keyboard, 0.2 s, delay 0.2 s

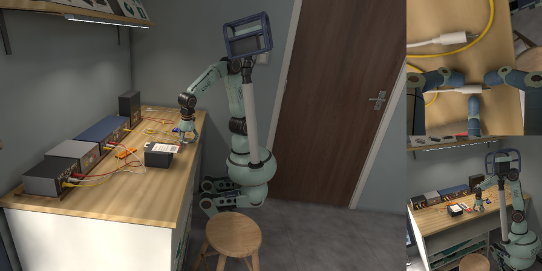R -54 568 1222, 2 100 7, 62 4 -78, 33, tips 0 -23 132, 21 11 132, -24 13 132. Base. Camera 569, 3 39 92, 100 -7 0

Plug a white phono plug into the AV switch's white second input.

> r3
